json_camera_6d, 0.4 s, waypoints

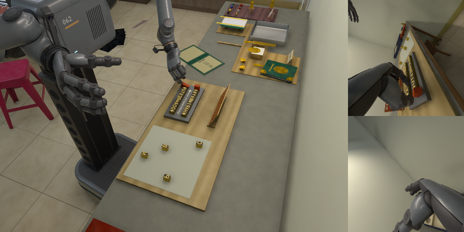R -134 -77 531, 99 13 -2, -11 70 -70, 96, tips 17 -13 122, 29 106 123, 6 107 125, -18 107 121. L 39 -174 1222, 56 69 45, 15 -63 77, 13, tips 17 -25 124, 25 -66 125, 6 -44 75, -13 -40 66. Camera 849, -5 -68 -73
{"right": {"position": [-0.134, -0.077, 0.531], "rotation": [0.080, -0.700, -0.709, -0.108, 0.701, -0.705], "gripper": 0.096, "thumb": [0.017, -0.013, 0.122], "index": [0.029, 0.106, 0.123], "middle": [0.006, 0.107, 0.125], "ring": [-0.018, 0.107, 0.121]}, "left": {"position": [0.039, -0.174, 1.222], "rotation": [-0.812, 0.364, 0.455, 0.148, -0.626, 0.765], "gripper": 0.013, "thumb": [0.017, -0.025, 0.124], "index": [0.025, -0.066, 0.125], "middle": [0.006, -0.044, 0.075], "ring": [-0.013, -0.040, 0.066]}}

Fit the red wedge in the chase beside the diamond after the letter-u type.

{"right": {"position": [-0.133, -0.078, 0.531], "rotation": [0.080, -0.701, -0.709, -0.108, 0.701, -0.705], "gripper": 0.096, "thumb": [0.017, -0.013, 0.122], "index": [0.029, 0.106, 0.124], "middle": [0.006, 0.107, 0.125], "ring": [-0.018, 0.107, 0.121]}, "left": {"position": [0.040, -0.161, 1.234], "rotation": [-0.820, 0.354, 0.450, 0.154, -0.620, 0.769], "gripper": 0.013, "thumb": [0.016, -0.026, 0.124], "index": [0.025, -0.066, 0.125], "middle": [0.006, -0.044, 0.075], "ring": [-0.013, -0.040, 0.066]}}
